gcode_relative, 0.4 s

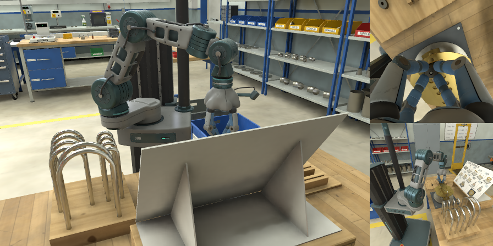R 374 292 170, 0 0 -100, 65 -76 0, 20, tips 0 -20 156, 19 0 157, 0 19 156, -20 0 157. Base. Camera 1240 204 561, -93 -3 -37, -2 100 -2

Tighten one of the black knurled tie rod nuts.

G91 G1 X0.7 Y0.4 Z0.0 A0.0 B0.0 C-44.7 S5.6
